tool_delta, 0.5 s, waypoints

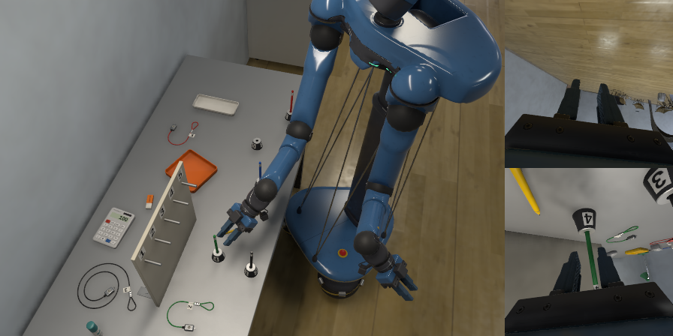R -125 1381 734, -64 61 -47, 58 -1 -81, 30. L 463 1380 538, 65 61 -46, 54 6 84, 30. Base. Camera 1476, -2 80 60, 100 2 0

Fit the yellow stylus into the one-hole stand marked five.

R570470424520561526500 L500500500 B500500500
